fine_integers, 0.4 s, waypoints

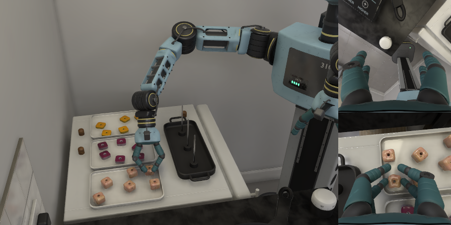R 603 -271 41, 35 42 -84, 76 -65 0, 12, tips 19 -14 129, 19 14 129, -19 21 130, -19 -22 131. L 399 164 284, 0 0 -100, 0 -100 0, 112, tips 19 66 131, 19 -66 131, -19 -66 131, -19 66 131. Base. Camera 1164 384 837, -59 -59 -56, -70 71 -1
60314,-27121,4051,-25456,-11697,-7559,1175,1858,-1442,12930,1857,1352,12861,-1857,2074,13044,-1857,-2190,13072,39936,16373,28356,-31401,-7,38,11170,1856,6611,13104,1857,-6605,13106,-1857,-6606,13105,-1857,6614,13101,0,0,0

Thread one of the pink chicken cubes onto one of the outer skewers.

60264,-27147,4070,-25445,-11707,-7560,62,1858,-947,12754,1857,669,12634,-1857,552,12534,-1857,-563,12563,39916,16365,28374,-31386,-4,38,11170,1856,6610,13104,1857,-6605,13106,-1857,-6606,13105,-1857,6614,13101,10,-4,-1
